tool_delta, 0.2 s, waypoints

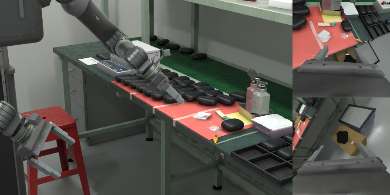R -239 628 1226, 74 66 13, -23 43 -87, 110. L 110 604 1629, 72 69 -12, 3 -20 -98, 84. Camera 708, 0 35 94, 100 1 0

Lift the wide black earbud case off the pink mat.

R500500500500500500500 L547531577531505489491
